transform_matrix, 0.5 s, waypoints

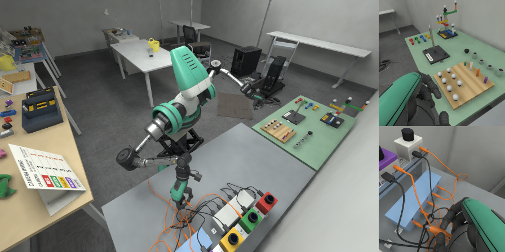R 426 -470 977, 42 14 -90, -15 -96 -22, 0, tips 18 35 106, 19 55 108, 6 45 63, -10 43 56, -22 42 51. L 440 470 991, 44 -20 -88, -42 -91 -1, 14, tips 17 -27 107, 17 -68 108, 6 -43 74, -10 -40 66, -21 -39 59. Base. Camera 600 -716 1748, -43 60 -68, 80 60 2
right matrix: 0.895 -0.147 0.421 0.426 -0.223 -0.965 0.138 -0.470 0.386 -0.217 -0.897 0.977; gripper: 0.000; thumb: 0.018 0.035 0.106; index: 0.019 0.055 0.108; middle: 0.006 0.045 0.063; ring: -0.010 0.043 0.056; little: -0.022 0.042 0.051
left matrix: 0.793 -0.421 0.440 0.440 -0.371 -0.907 -0.199 0.470 0.483 -0.006 -0.875 0.991; gripper: 0.014; thumb: 0.017 -0.027 0.107; index: 0.017 -0.068 0.108; middle: 0.006 -0.043 0.074; ring: -0.010 -0.040 0.066; little: -0.021 -0.039 0.059
base: 0.000 0.000 0.000

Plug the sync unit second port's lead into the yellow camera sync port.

right matrix: 0.836 -0.334 0.436 0.514 -0.404 -0.912 0.075 -0.469 0.372 -0.238 -0.897 0.973; gripper: 0.001; thumb: 0.019 0.045 0.101; index: 0.021 0.045 0.102; ring: -0.010 0.042 0.056
left matrix: 0.793 -0.421 0.440 0.440 -0.371 -0.907 -0.200 0.470 0.484 -0.005 -0.875 0.990; index: 0.017 -0.067 0.109; middle: 0.006 -0.044 0.073
